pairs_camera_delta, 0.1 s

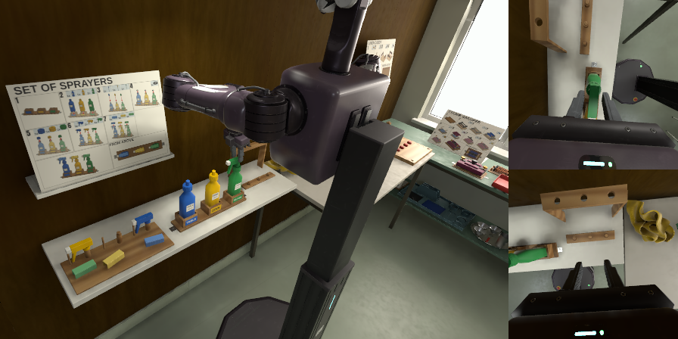R 106 -127 1424, -26 74 62, 71 -29 64, 40. L -72 -54 1293, -1 77 64, 69 47 -55, 33. Base. Camera 1691, 13 -84 -53

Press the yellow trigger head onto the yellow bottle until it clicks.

R: position x=+0 y=+0 z=+0 rotation rx=+0.0 ry=+0.1 rz=-0.1 | L: position x=-18 y=-6 z=-30 | base forward=+0 left=+0 turn_left=+0.0
